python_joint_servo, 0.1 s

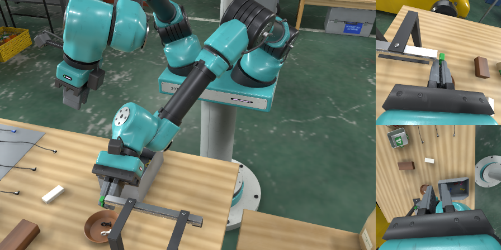R joints -20 51 55 -38 87 114, 771 -157 284, 6 -34 -94, -100 -5 -4, 16. L joints -17 63 76 -127 34 -57, 897 -35 125, 89 4 -45, 5 -100 0, 3. Camera 1268 272 693, -74 -25 -62, -32 95 -1
right.servo_j([-0.352, 0.886, 0.962, -0.668, 1.518, 1.983])
right.gripper.move(0.016)
left.servo_j([-0.288, 1.100, 1.322, -2.221, 0.586, -0.997])
left.gripper.move(0.003)

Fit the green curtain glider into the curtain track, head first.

left.servo_j([-0.287, 1.100, 1.323, -2.228, 0.585, -0.993])
left.gripper.move(0.000)
